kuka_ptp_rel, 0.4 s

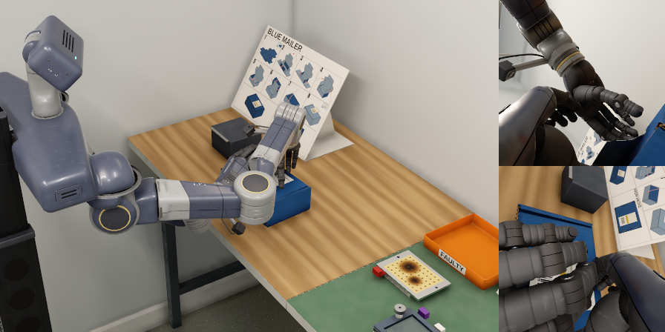R joints 21 88 -80 58 94 -72 -26, 607 -66 95, -7 -15 -99, 47 87 -16, 72, tips 15 3 125, 21 90 125, 4 90 125, -13 92 122, -27 90 109. L joints -24 32 -43 77 -84 -81 60, 551 -46 130, 82 48 -31, -43 18 -88, 67, tips 15 -6 124, 21 -87 125, 4 -88 125, -13 -88 122, -27 -90 109. Torso joints 519. Base. Camera -377 -1495 1221, 45 72 -53, 85 -53 0

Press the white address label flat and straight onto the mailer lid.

R: PTP_REL {A1 -0.04, A2 0.00, A3 0.00, A4 -0.05, A5 0.00, A6 0.00, A7 -0.01}
R: GRIP(76.5)
R: SET_middle({middle_x -0.1, middle_y 1.1, middle_z -1.0})
L: PTP_REL {A1 0.35, A2 -4.66, A3 1.06, A4 11.76, A5 4.40, A6 -1.27, A7 -10.94}
L: GRIP(72.6)
L: SET_thumb({thumb_x -0.1, thumb_y 3.1, thumb_z 0.0})
L: SET_index({index_x 0.1, index_y -2.8, index_z 0.0})
L: SET_middle({middle_x 0.0, middle_y -2.8, middle_z 0.0})
L: SET_ring({ring_x -0.1, ring_y -3.5, ring_z 0.3})
L: SET_little({little_x -0.1, little_y -3.0, little_z -1.1})
